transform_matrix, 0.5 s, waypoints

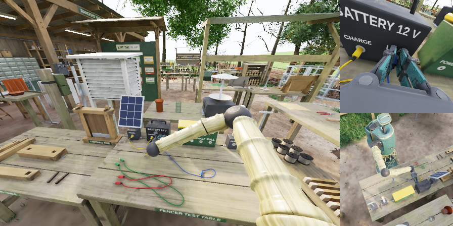R 866 -75 76, 88 -31 -37, -33 -94 0, 13. Head -10 26. Camera 141 -16 656, 89 -15 -44, -17 -99 0
matrix: 0.347 -0.333 0.877 0.866 -0.122 -0.943 -0.310 -0.075 0.930 0.000 -0.367 0.076; gripper: 0.013
head: -0.166 0.456

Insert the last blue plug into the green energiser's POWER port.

matrix: 0.352 -0.329 0.876 0.848 -0.122 -0.944 -0.306 -0.073 0.928 0.001 -0.373 0.086; gripper: 0.028
head: -0.163 0.456
